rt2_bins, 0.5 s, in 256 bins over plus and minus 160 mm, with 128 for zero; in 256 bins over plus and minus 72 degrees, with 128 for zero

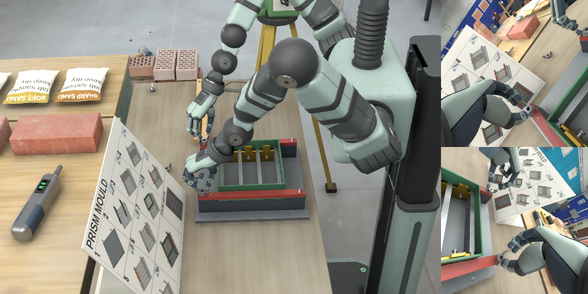R 452 -93 110, 0 0 -100, 76 65 0, 22, tips 12 22 104, 20 56 105, 5 56 105, -8 34 55. L 450 113 109, 0 -2 -100, -99 11 0, 21, tips 13 -23 104, 20 -56 105, 5 -56 105, -8 -34 55. Base. Camera 346 1166 1065, 4 -78 -63, -100 -1 -5

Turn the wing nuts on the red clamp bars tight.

0 128 127 128 128 128 227 187 128 128 128 128 128 128 128 128 128 128 128 128 128 126 127 128 129 226 187 128 128 128 128 128 128 128 128 128 128 128 128 128 128 128
